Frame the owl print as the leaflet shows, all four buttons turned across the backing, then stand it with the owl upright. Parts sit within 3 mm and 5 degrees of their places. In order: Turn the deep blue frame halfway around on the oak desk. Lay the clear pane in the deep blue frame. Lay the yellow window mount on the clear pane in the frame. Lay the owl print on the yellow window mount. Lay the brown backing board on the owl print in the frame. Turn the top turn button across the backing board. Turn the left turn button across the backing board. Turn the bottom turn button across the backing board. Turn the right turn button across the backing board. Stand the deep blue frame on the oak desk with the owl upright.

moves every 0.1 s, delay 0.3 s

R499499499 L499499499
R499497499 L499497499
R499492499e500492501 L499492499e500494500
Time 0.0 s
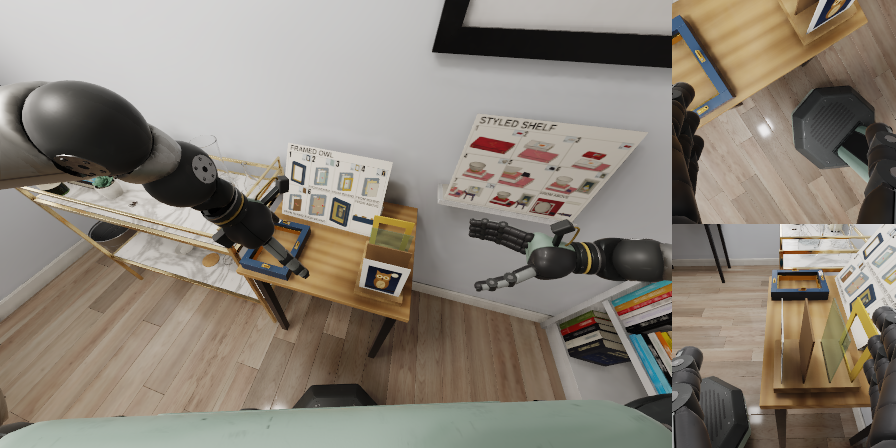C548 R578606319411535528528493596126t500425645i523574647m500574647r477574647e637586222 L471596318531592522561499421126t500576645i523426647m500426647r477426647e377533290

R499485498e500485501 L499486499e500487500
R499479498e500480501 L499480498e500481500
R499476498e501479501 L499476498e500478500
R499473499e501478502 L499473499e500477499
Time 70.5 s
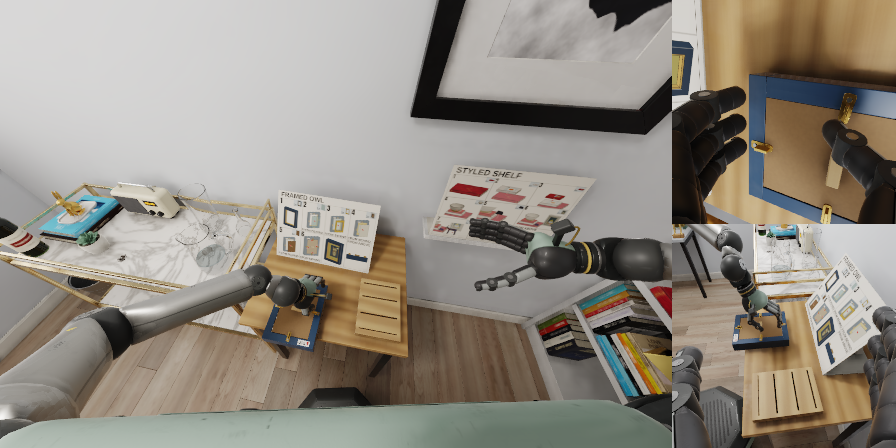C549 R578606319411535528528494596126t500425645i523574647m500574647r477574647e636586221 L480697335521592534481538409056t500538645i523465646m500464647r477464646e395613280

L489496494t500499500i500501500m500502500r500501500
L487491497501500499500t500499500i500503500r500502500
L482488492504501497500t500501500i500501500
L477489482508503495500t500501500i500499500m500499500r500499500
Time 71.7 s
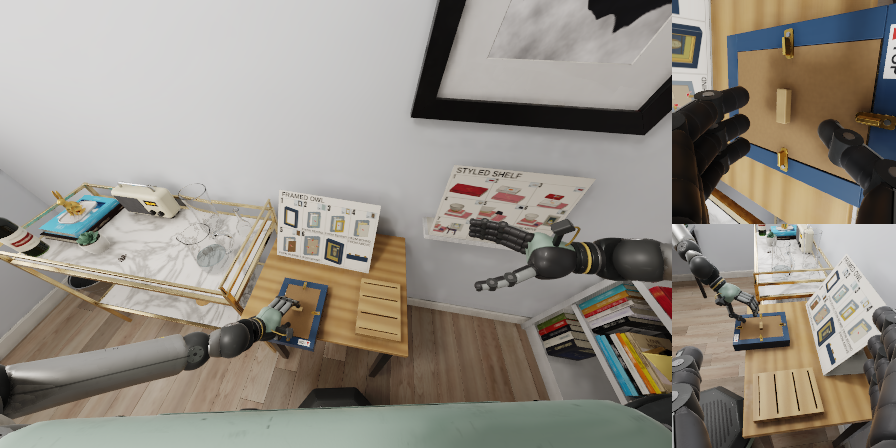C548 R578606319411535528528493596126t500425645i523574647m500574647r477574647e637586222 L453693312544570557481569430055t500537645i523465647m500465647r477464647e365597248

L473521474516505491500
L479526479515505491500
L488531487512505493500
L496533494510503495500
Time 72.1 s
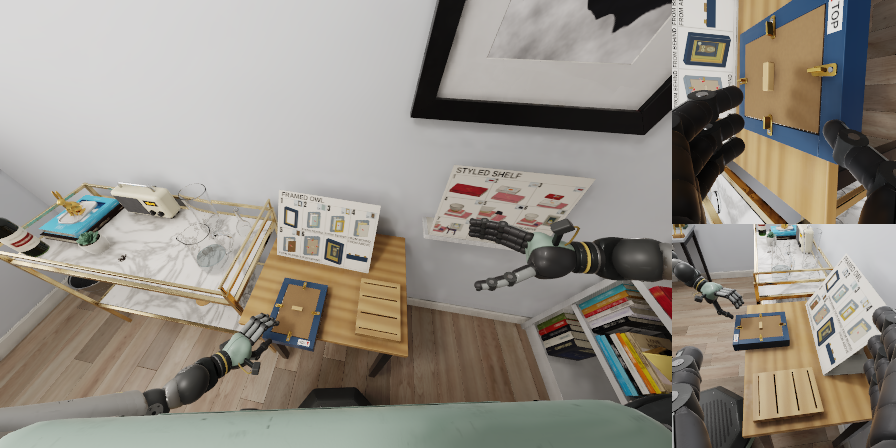C548 R578606319411535528528493596126t500425645i523574647m500574647r477574647e637586222 L441697301556551566485584448063t500541645i523460647m500460647r477460647e364598239

L500528498507502496500
L500520498505502498500
L499510499
hold
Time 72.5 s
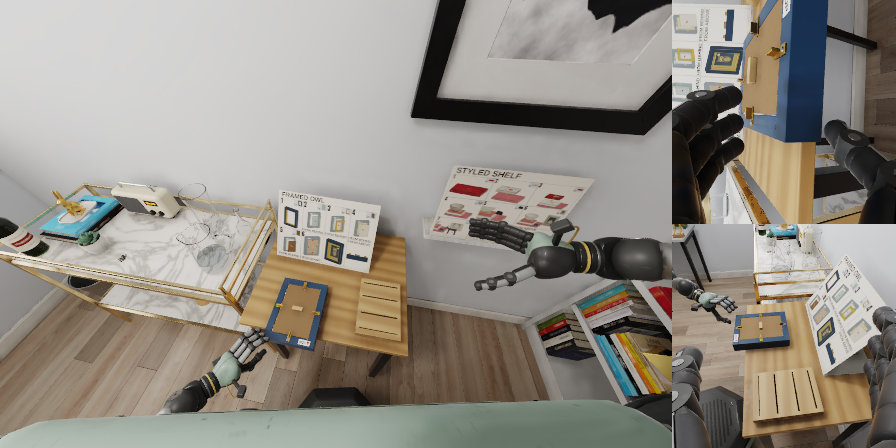C548 R578606319411535528528493596126t500425645i523574647m500574647r477574647e637586222 L437711297565532569492593465064t500541645i523460647m500460647r477460647e376614235

L500500500500499500500
hold
L500498499
L499491500497499502500e488487507
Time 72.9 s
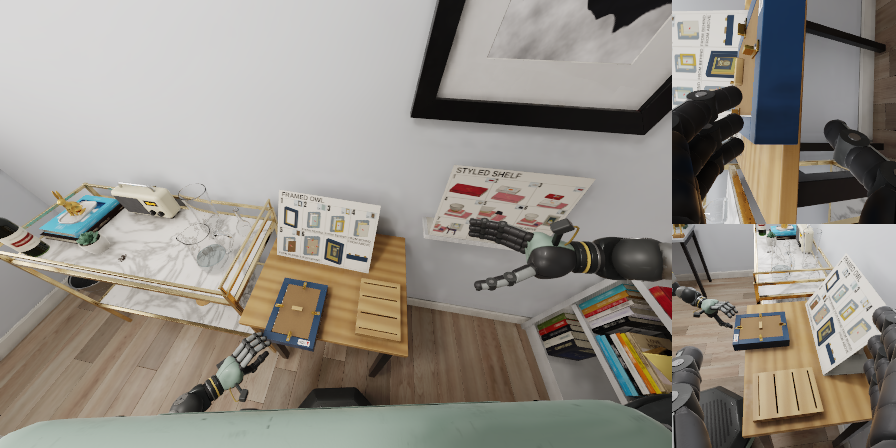C548 R578606319411535528528493596126t500425645i523574647m500574647r477574647e637586222 L437714297565530569493594467064t500541645i523460647m500460647r477460647e379617235

L499482500493497504500
L499472500489496506500
L501464499486495507500
L502462500485494508500
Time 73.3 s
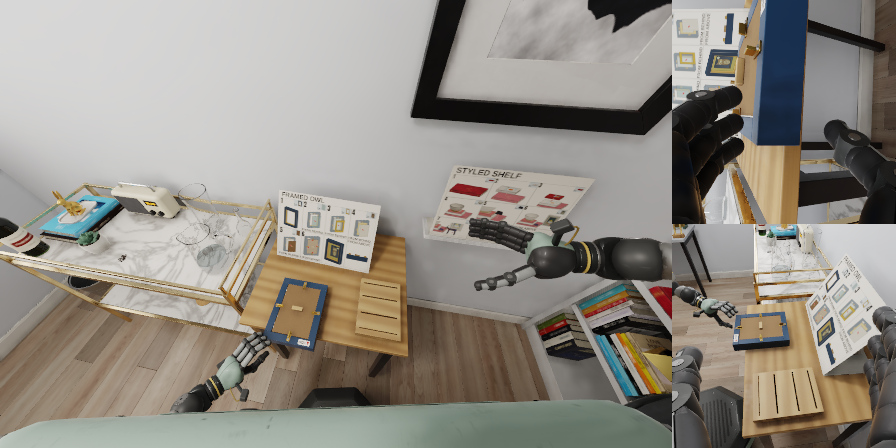C548 R578606319411535528528493596126t500425645i523574647m500574647r477574647e637586222 L437711297564533570491593464064t500541645i523460647m500460647r477460647e374612237

L506465503485495508500
L519475512485495508500
L532487522486495507500
L539494528486495507500
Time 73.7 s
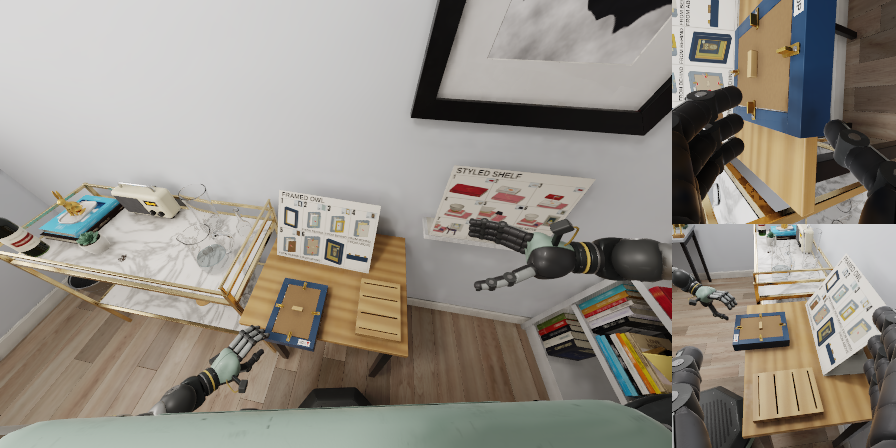C548 R578606319411535528528493596126t500425645i523574647m500574647r477574647e637586222 L437697297553555565485581444064t500541645i523460647m500460647r477460647e361592239

L541496530486496507500e515519533
L543497530487496508500
L543497530487495508500
L541497529486495507500
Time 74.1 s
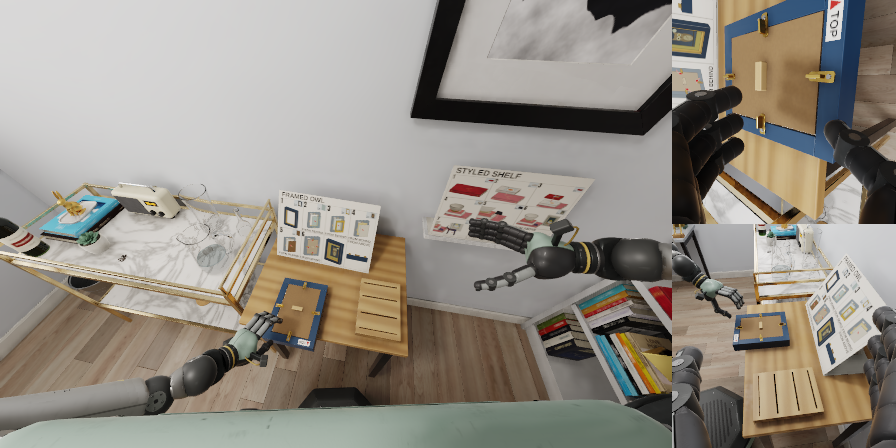C548 R578606319411535528528493596126t500425645i523574647m500574647r477574647e637586222 L453692309540575554481564425064t500541645i523460647m500460647r477460647e364596248

L539498529487495507500t500498500i500502500m500502500r500502500
L533505525489496507500t500495500i500505500m500505500r500505500
L526512519491497506500
L514518510494499503500t500495500i500505500m500505500r500505500e528511520
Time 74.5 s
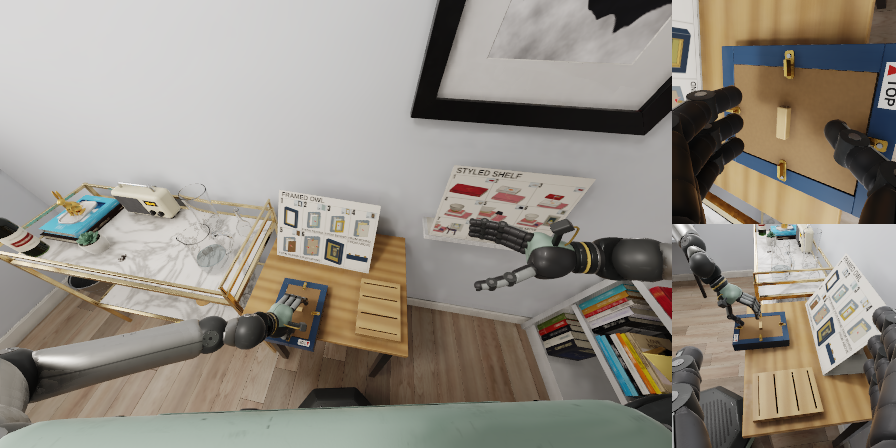C548 R578606319411535528528493596126t500425645i523574647m500574647r477574647e637586222 L471692322527587541482546413063t500541645i523460647m500460647r477460647e380607268

L504520503t500495500i500505500m500505500r500505500e513505508
L498514502500500500500t500499500i500501500m500501500r500501500
L498506503t500492499i500504499m500504499r500504499
L499501503t500499500i500501500m500502500r500501500
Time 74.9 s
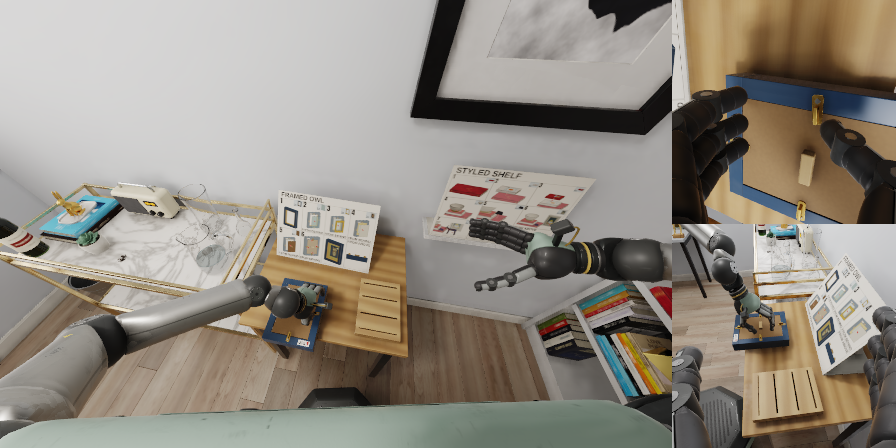C549 R578606319411535528528494596126t500425645i523574647m500574647r477574647e636586221 L478698327521592534482538409054t500537645i523465647m500465647r477465647e392613276

L500500501t500496500i500502500r500502500
Lt500495499i500503500m500504500r500503500
Lt500493499i500504500r500504500
Lt500501500i500501500m500500499r500501500
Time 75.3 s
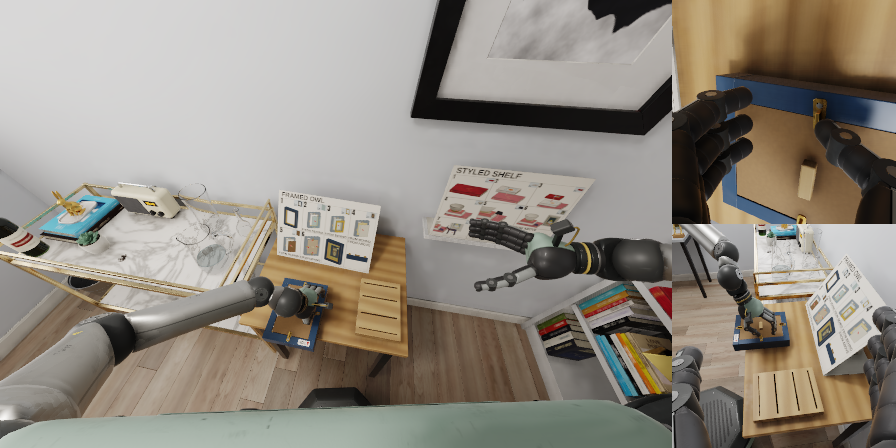C548 R578606319411535528528493596126t500425645i523574647m500574647r477574647e637586222 L479700329521592534482538409047t500533645i523468646m500468646r477468646e393613277

Li500499500m500498500r500499500
Lt500504501
L499499499t500503501
L499495498t500502501
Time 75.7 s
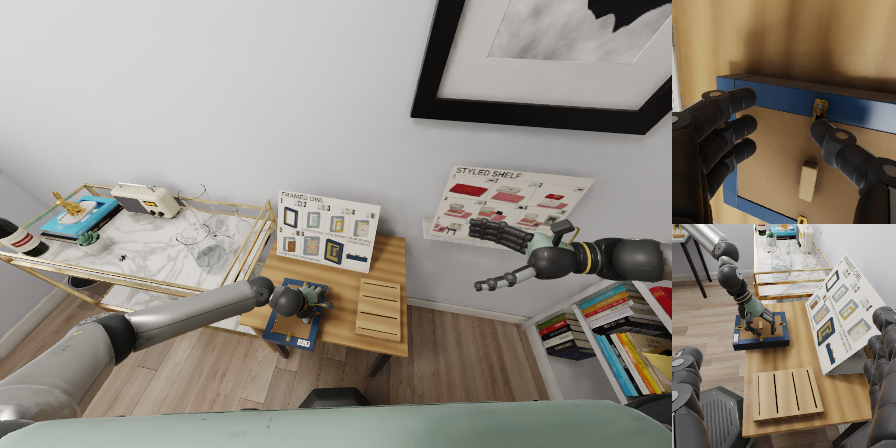C548 R578606319411535528528493596126t500425645i523574647m500574647r477574647e637586222 L479701329521592534482538409044t500531644i523470646m500470646r477470646e393614277

L498491495t500503500i500498500m500498500r500498500
L491488490503501498500i500497500r500497500
L482487484507503496500t500501500i500498500r500498500
L472490476511505493500t500503500i500496500m500496500r500496500e458486458
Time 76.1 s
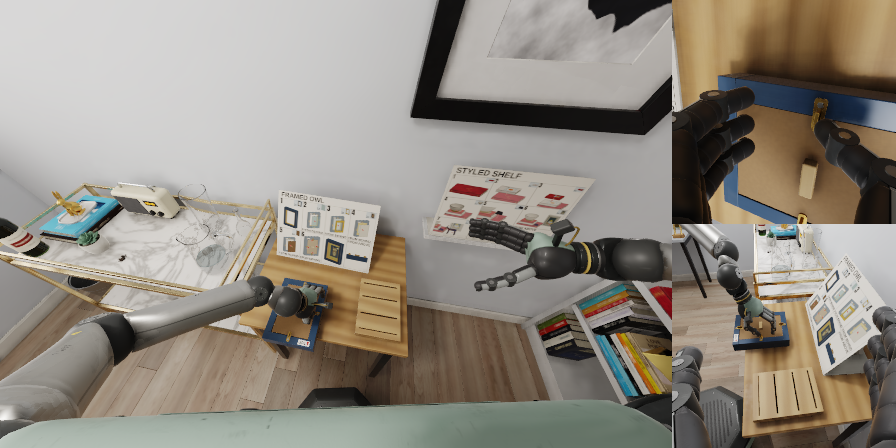C548 R578606319411535528528493596126t500425645i523574647m500574647r477574647e637586222 L478699328521592534482538409047t500534645i523469646m500469647r477469646e392613276

L464495471514505491500t500501500i500498500m500498500r500498500
L459496470517505490500t500505500i500495500m500495500r500495500
L458496470518506490500t500502500i500499500m500499500r500499500
L459497471518506491500t500505500i500496500m500496500r500496500
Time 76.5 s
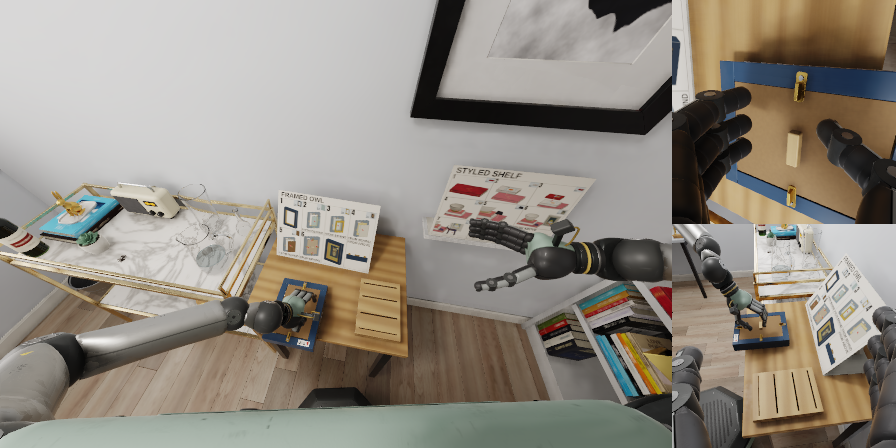C548 R578606319411535528528493596126t500425645i523574647m500574647r477574647e637586222 L468695319531584544480551417053t500536645i523466646m500466646r477466646e376607261

L460499471518506491500i500496500m500496500r500496500
L463506473517506490500
L464514473517506490500
L470520477517505491500
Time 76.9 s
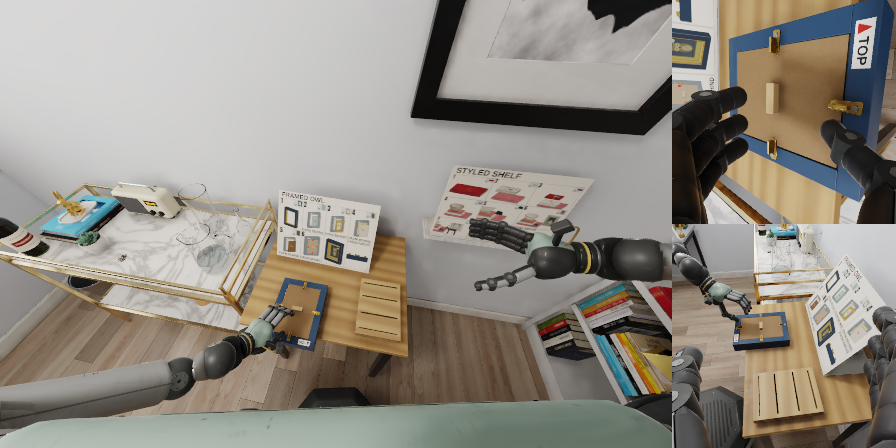C548 R578606319411535528528493596126t500425645i523574647m500574647r477574647e637586222 L451693308547565560482573434060t500540645i523462646m500462646r477462646e364596244

L475526480516505492500
L486531488512505493500
L495534495510504494500
L500529498507502496500
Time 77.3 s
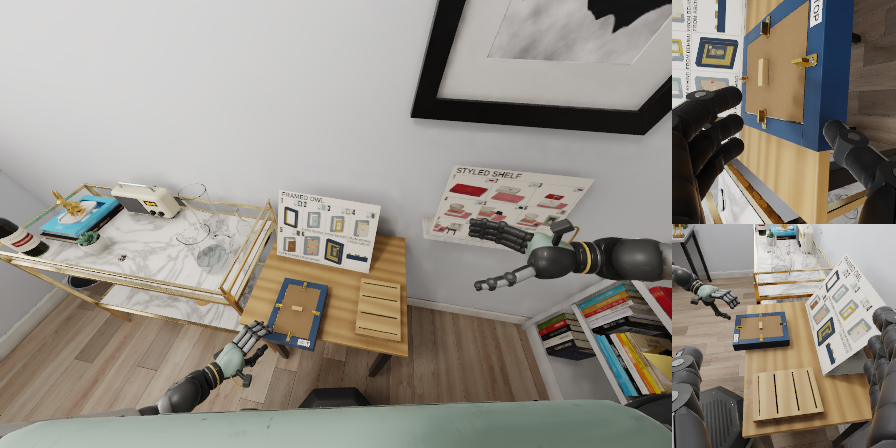C548 R578606319411535528528493596126t500425645i523574647m500574647r477574647e637586222 L437703297561540568489590457063t500541645i523460646m500460646r477460646e366601237

L501522498505501498500
L499510500
Le504504503
L499500499500500500500
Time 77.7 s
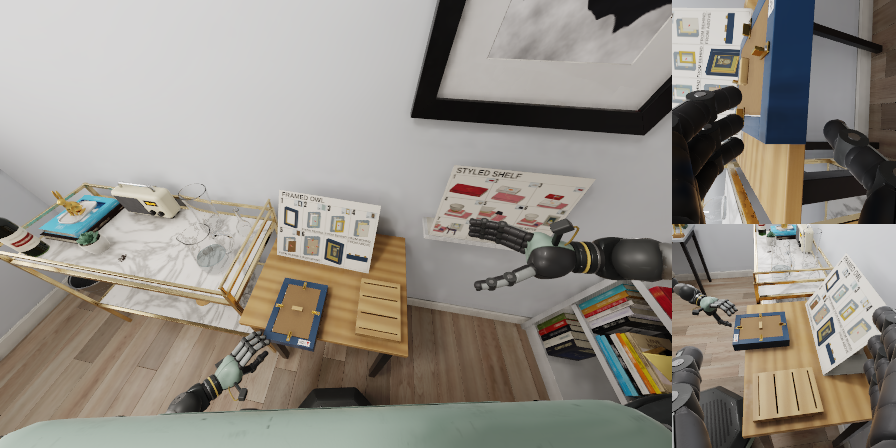C548 R578606319411535528528493596126t500425645i523574647m500574647r477574647e637586222 L437713297565530569493594466063t500541645i523460646m500460646r477460646e378616234

hold
L500500499
L500500500
L503499503
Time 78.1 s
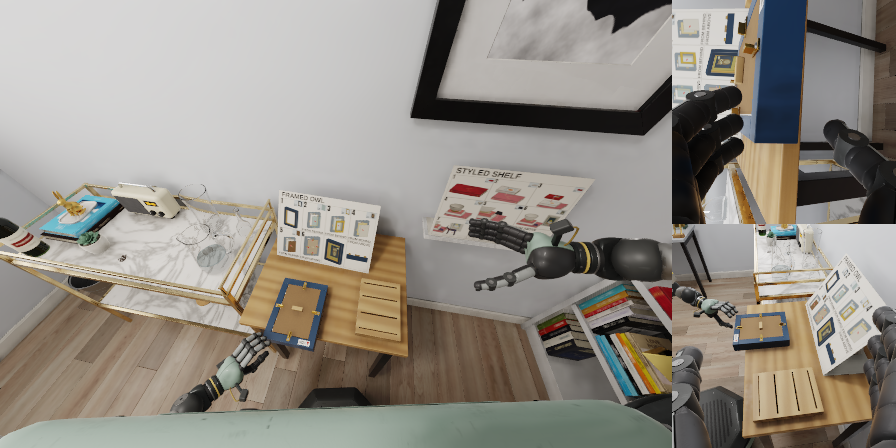C548 R578606319411535528528493596126t500425645i523574647m500574647r477574647e637586222 L437714297565530570493594466063t500541645i523460646m500460646r477460646e380617235

L507499507t500499500i500502500m500502500r500502500
L512499511t500497500
L514499514t500499500i500501500m500501500r500501500
L513500514t500496500i500504500m500504500r500504500
L511499512t500493500i500507500m500507500r500507500
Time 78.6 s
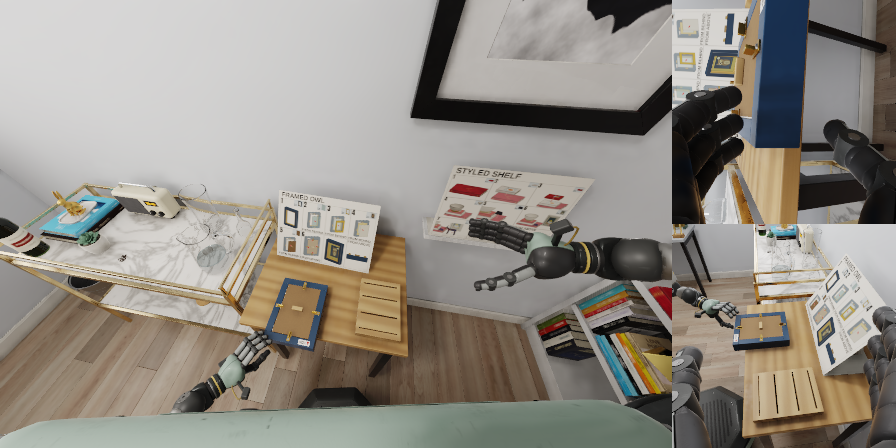C548 R578606319411535528528493596126t500425645i523574647m500574647r477574647e637586222 L440714300565530570493594466062t500541645i523461646m500461646r477461646e380618237

L508499508t500490500i500510500m500510500r500510500
L505499504t500488500i500512500m500512500r500512500
Lt500497499i500501500m500501500r500501500
Lt500488497i500503499m500503499r500504499
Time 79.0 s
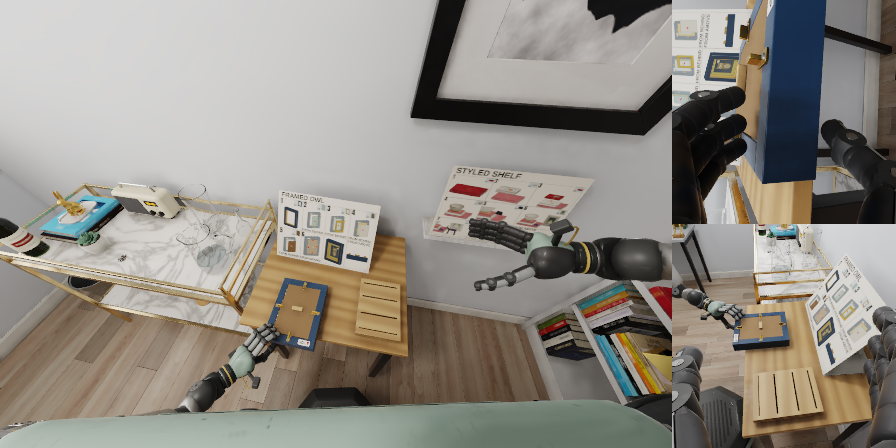C548 R578606319411535528528493596126t500425645i523574647m500574647r477574647e637586222 L445714305565530570493594466054t500536645i523465646m500465647r477465646e382619239

L500499500t500478493i500506498m500506498r500509498
Lt500473490i500511497m500511497r500513497
Lt500476492i500509498r500514497
Lt500474491i500510498m500515497r500520496
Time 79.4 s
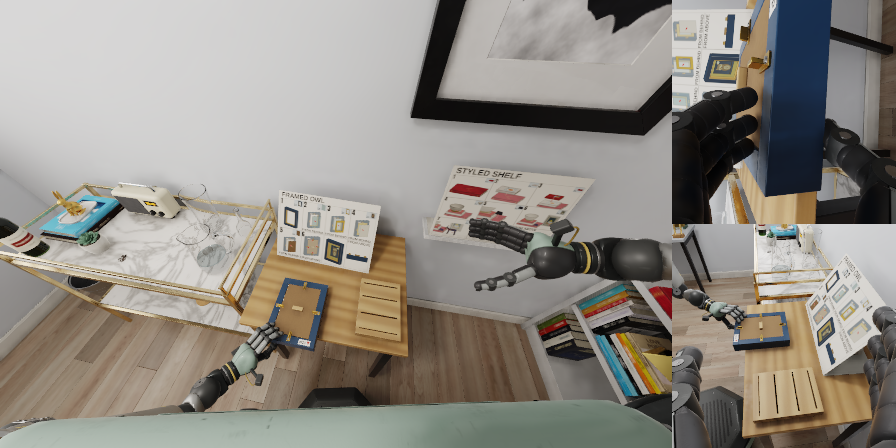C548 R578606319411535528528493596126t500425645i523574647m500574647r477574647e637586222 L446714306565530570493594466043t500532645i523471646m500472646r477469646e382619240

hold
hold
L499497500497500500500
L499493501495500500500
L500485503491500501500
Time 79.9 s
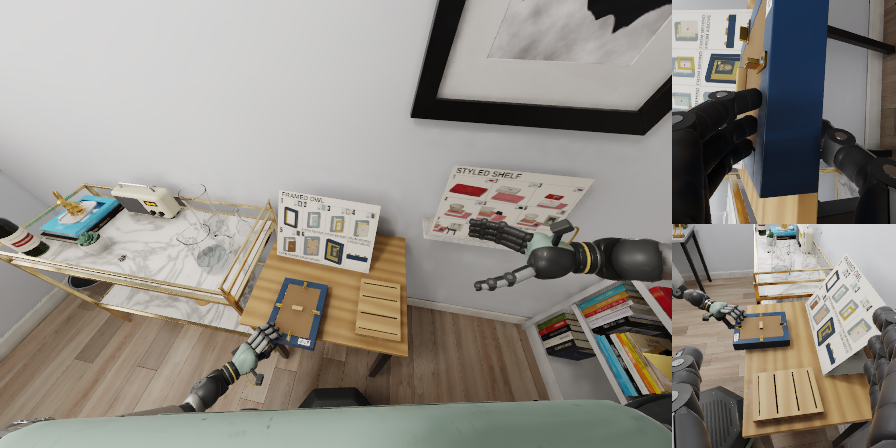C548 R578606319411535528528493596126t500425645i523574647m500574647r477574647e637586222 L446714306565529570493594467039t500530644i523476645m500473646r477469646e382620239

L500477505487500502500
L500472507484500503500
L501468510482500503500
L503467512481501503500
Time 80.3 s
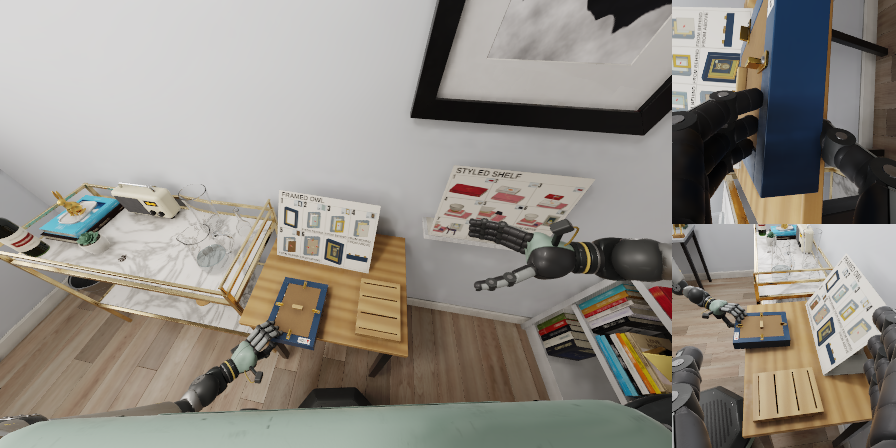C548 R578606319411535528528493596126t500425645i523574647m500574647r477574647e637586222 L446709307565536567492591459039t500530644i523476645m500473646r477469646e374611242

L503467514481501503500
L503468517481500503500
L504469520481500503500
L505469522480501504500e495478522
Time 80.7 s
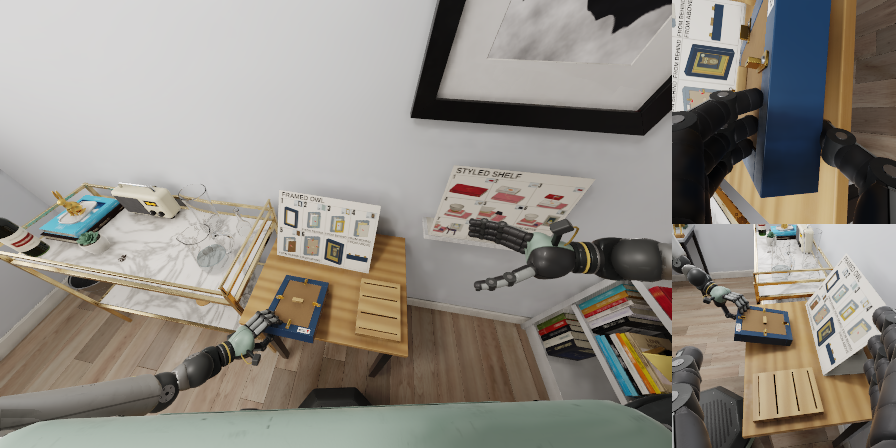C548 R578606319411535528528493596126t500425645i523574647m500574647r477574647e637586222 L447696312563554556488578438039t500530644i523476645m500473646r477469647e363594247

L505471524480501504500e500484527
L505473527481500504500e505490531
L506476528481500503500
L506477532481500503500
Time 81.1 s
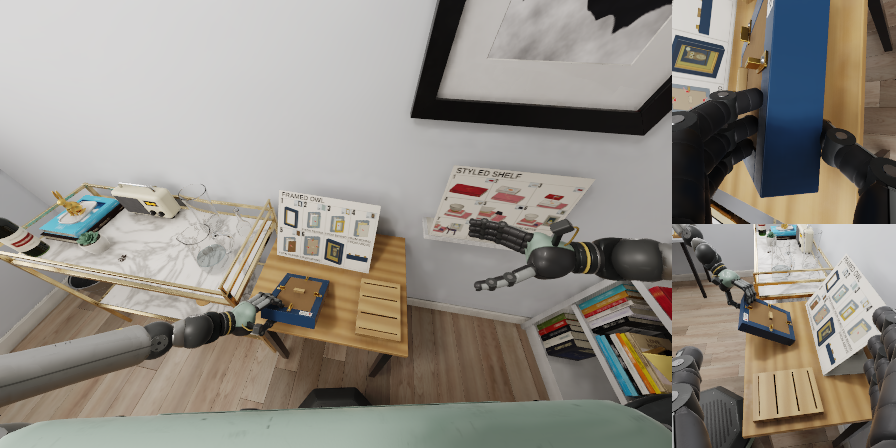C548 R578606319411535528528493596126t500425645i523574647m500574647r477574647e637586222 L449682321559573536483555418039t500530644i523476645m500473646r477469647e361585255

L507479534481500504500
L507482536481500505500
L507485537481500504500
L508488539481500504500
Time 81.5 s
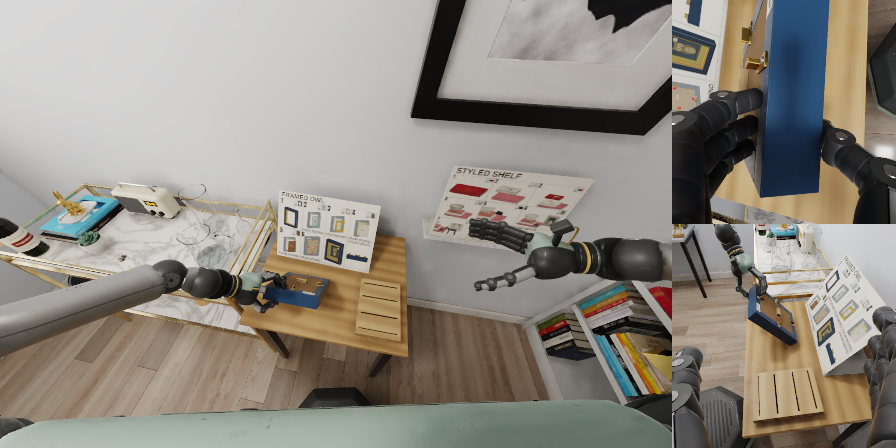C548 R578606319411535528528493596126t500425645i523574647m500574647r477574647e637586222 L451674332555581519482534408039t500530644i523476645m500474646r477469647e367584271

L508491539481500504500
L508495536482500504500
L508498532484500504500e565483552
L506500524488500503500e561480543
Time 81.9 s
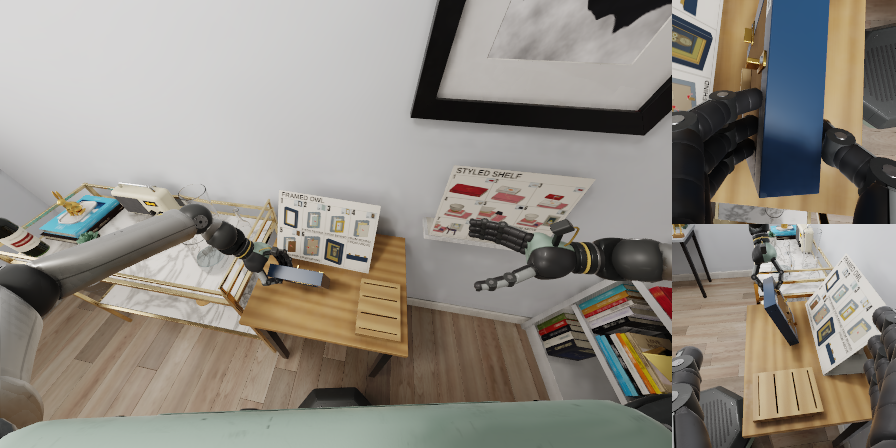C548 R578606319411535528528493596126t500425645i523574647m500574647r477574647e637586222 L454667350550586493480503402038t500529644i523476645m500474646r477470647e384582294

L505500519491500503500e561484533
L503500512494500502500e551491522
L502500508497500501500e538495514
L500499503i500511497m500513496e521498507
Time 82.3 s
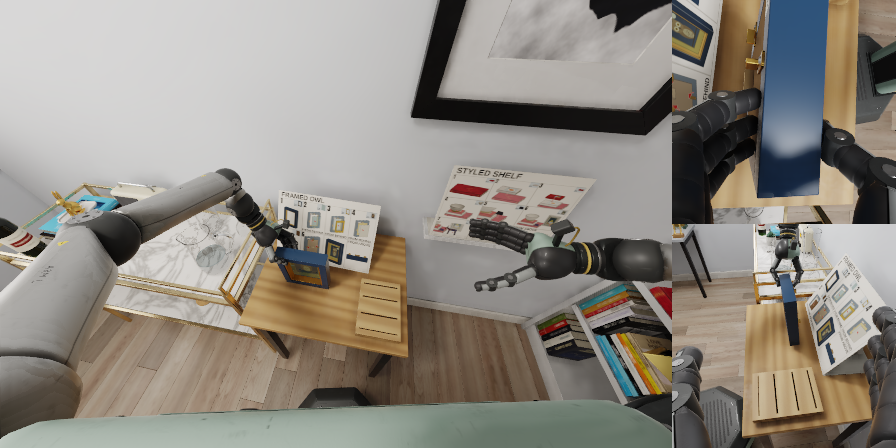C549 R578606318411535528528494596126t500425645i523574647m500574647r477574647e637586221 L457667361547585476481483403037t500529644i523476645m500474646r477471647e409575311

hold
hold
hold
hold
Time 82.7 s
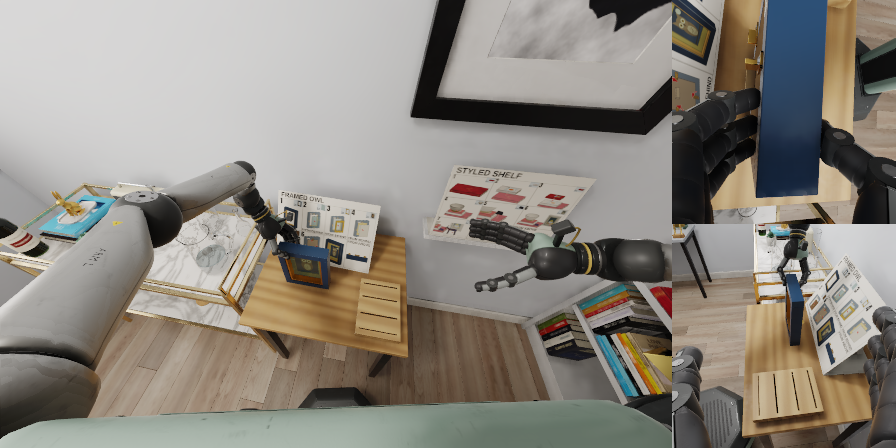C549 R578606318411535528528494596126t500425645i523574647m500574647r477574647e637586221 L457667364546585473481480404037t500528644i523475646m500474646r477471647e418574315

hold
hold
L499499497
hold
hold
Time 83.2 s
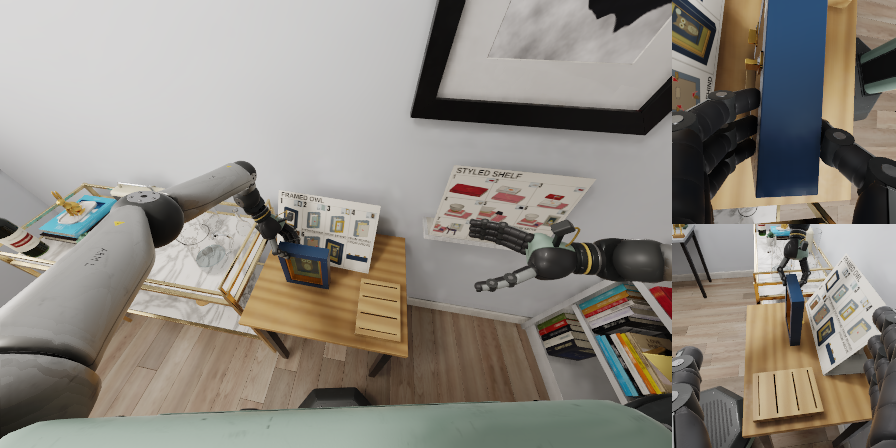C549 R578606318411535528528493596126t500425645i523574647m500574647r477574647e637586221 L457667364546585473481480404037t500528644i523475646m500474646r477471647e418574315

hold
Lt500487497i500506498m500507498r500508498
L499498497t500501500i500501500m500501500r500501500
Li500499500m500499500r500499500e500497501
L500497498
Lt500500499i500499500m500499500r500499500e501496502
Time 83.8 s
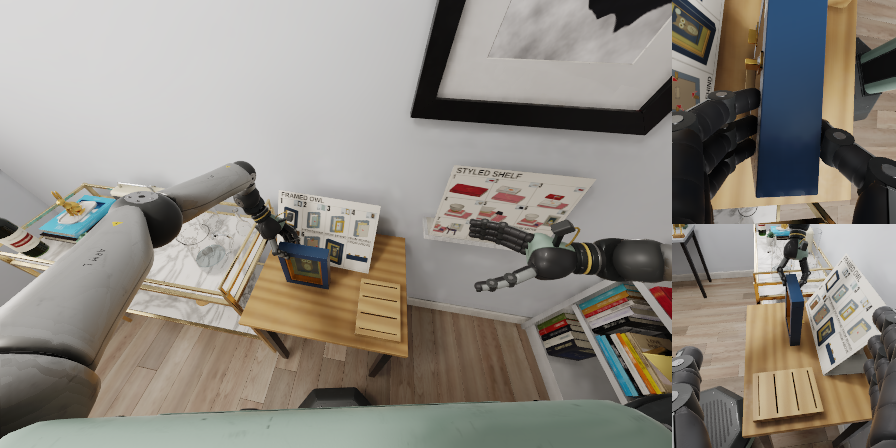C549 R578606318411535528528493596126t500425645i523574647m500574647r477574647e637586221 L457667364546585474481480404038t500529644i523475646m500473646r477471647e417574314

L499497498t500501500i500499500m500499500r500499500
L498495498t500504500i500494500m500495500r500495500
L497493498t500510501i500489501m500489500r500492500e498494501
L495490498t500512501i500487501m500487500r500490500e497492501
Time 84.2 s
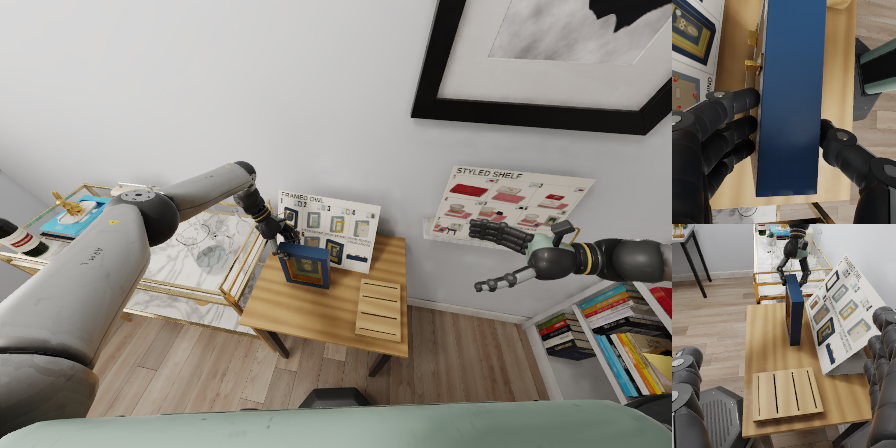C549 R578606318411535528528493596126t500425645i523574647m500574647r477574647e637586221 L457666364546585474481480404042t500531644i523473646m500471646r477469647e416572314

L493486499t500513500i500487500m500487500r500489500e497491501
L492482500t500513500i500488500m500489500r500488500e496489501
L490479500t500511500i500489500m500491500r500490500e494485501
L488475500r500494500e493481501
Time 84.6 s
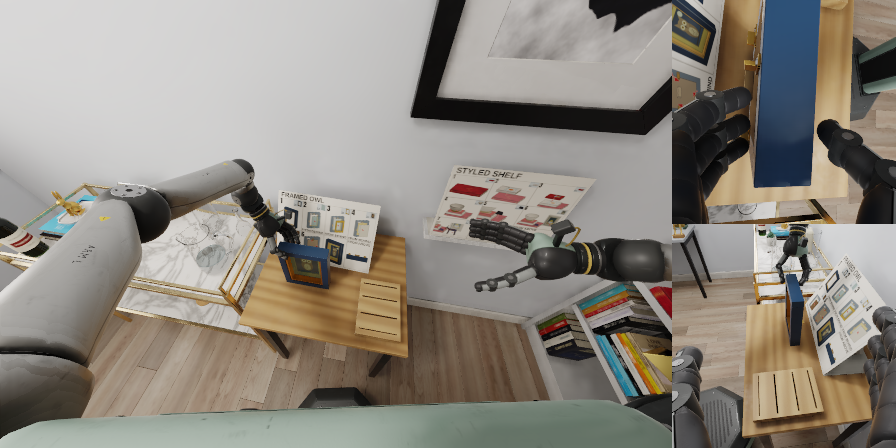C549 R578606318411535528528493596126t500425645i523574647m500574647r477574647e637586221 L456663364546585474481481404061t500539645i523463647m500461647r477461647e413569314

L486474499t500504500e492481499
L482475495503500500500
L479478489506500499500m500499500
L476481482510500497500
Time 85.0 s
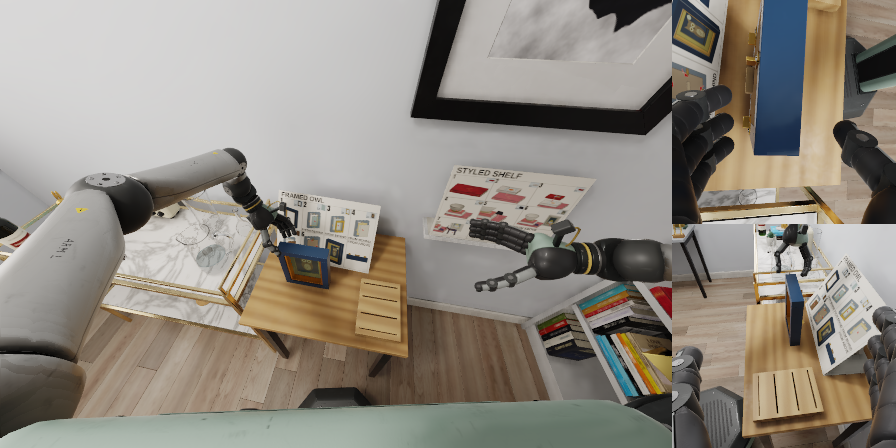C549 R578606318411535528528493596126t500425645i523574647m500574647r477574647e637586221 L452654365546585474481481404082t500550645i523451647m500451647r477451647e408561313

L474484475514500496500
L473485473516500496500
L475487475515500497500
L482490482511501498500
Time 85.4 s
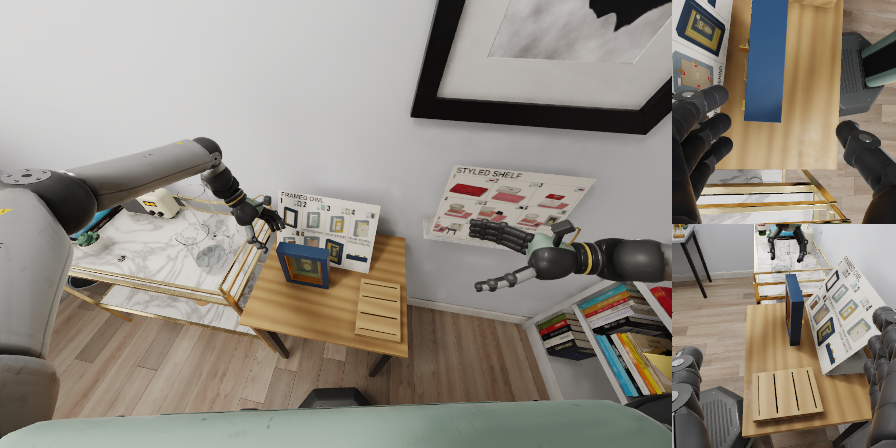C549 R578606318411535528528494596126t500425645i523574647m500574647r477574647e637586221 L441644358548587487481496402083t500551645i523450647m500450647r477450647e383558299

L490493489507501498500
L496497495
L499499498
hold
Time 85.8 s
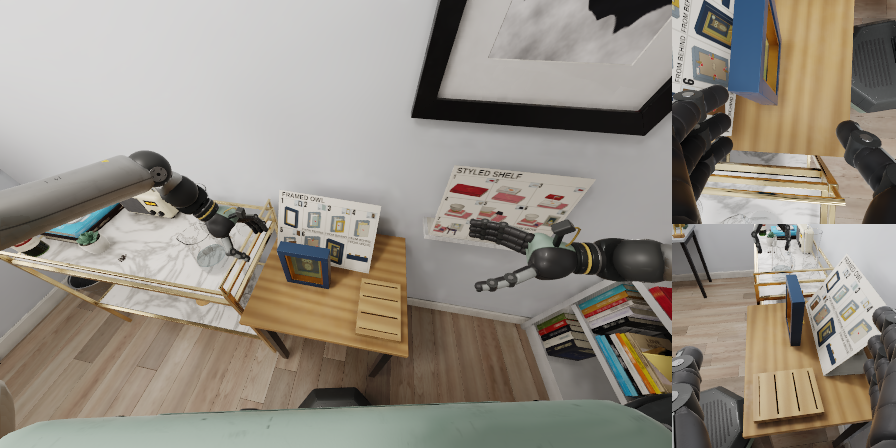C548 R578606319411535528528493596126t500425645i523574647m500574647r477574647e638586222 L434640352551586501480513403083t500551645i523450647m500450647r477450647e369558283

hold
hold
hold
hold
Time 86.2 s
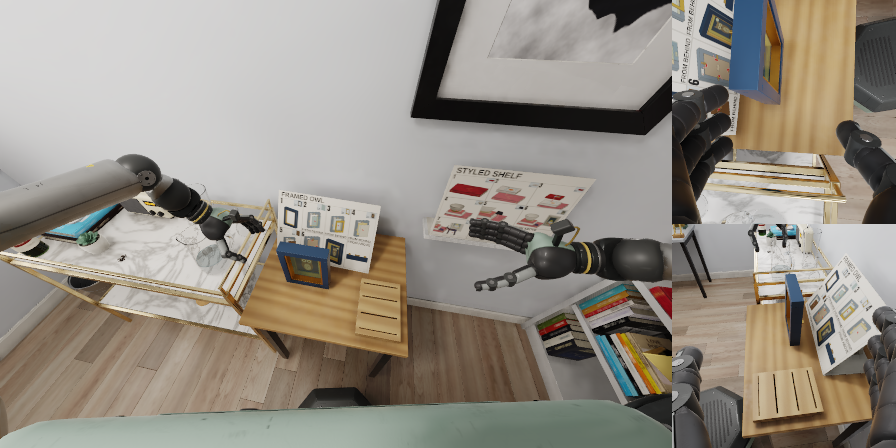C549 R578606319411535528528494596126t500425645i523574647m500574647r477574647e637586221 L433639350552586502480515403083t500551645i523450647m500450647r477450647e368558282

hold
hold
hold
hold
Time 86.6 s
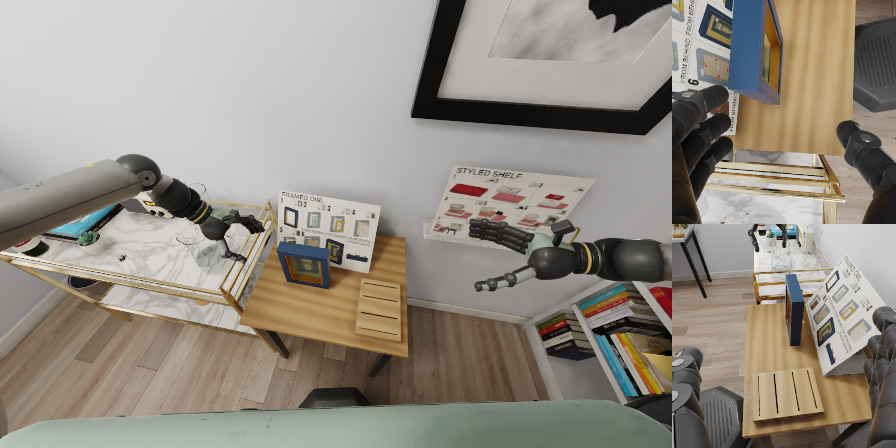C548 R578606319411535528528493596126t500425645i523574647m500574647r477574647e637586221 L433639350552586502480514403083t500551645i523450647m500450647r477450647e368558282

hold
hold
hold
hold
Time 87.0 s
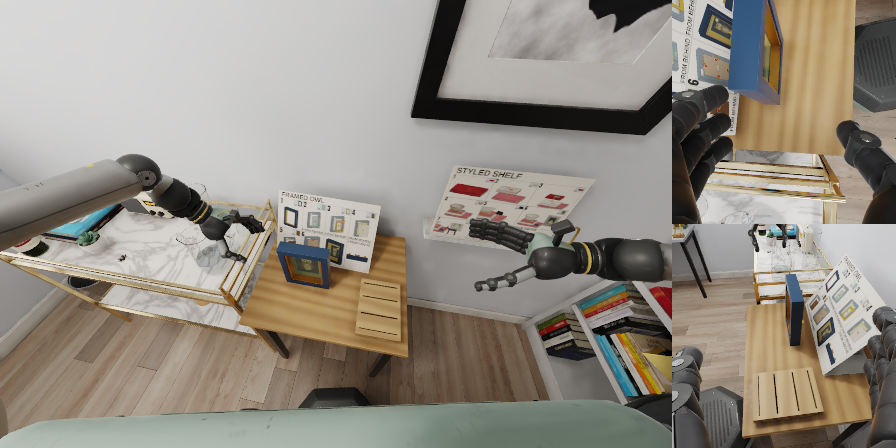C548 R578606319411535528528493596126t500425645i523574647m500574647r477574647e637586221 L433639350552586502480514403083t500551645i523450647m500450647r477450647e368558282

hold
hold
hold
hold
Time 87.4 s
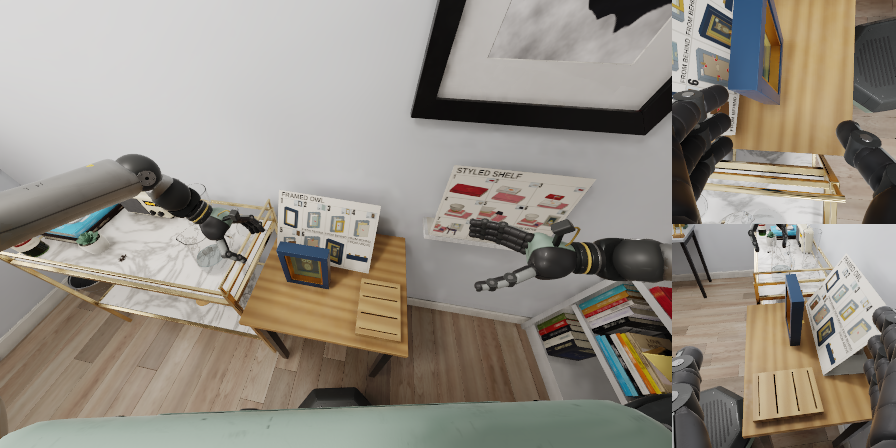C548 R578606319411535528528493596126t500425645i523574647m500574647r477574647e637586221 L433639350552586502480514403083t500551645i523450647m500450647r477450647e368558282

done
